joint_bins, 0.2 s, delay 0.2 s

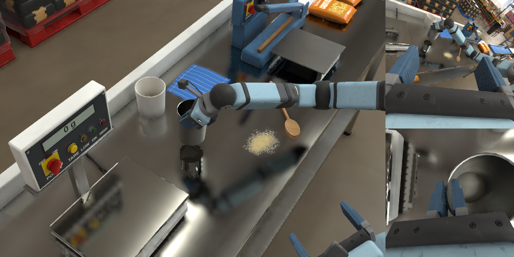R joints 27 46 -15 97 -153 82 41, 665 -543 1057, 54 -28 -79, -46 -89 0, 11. L joints 51 22 -28 119 -97 61 15, 522 47 1375, 21 -97 -13, -89 -24 39, 94. Torso joints 402. Camera 818 390 2040, -12 -67 -73, -99 16 2

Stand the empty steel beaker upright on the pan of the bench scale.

147 119 118 125 129 138 122 0 128 128 128 128 128 128 128 255 128
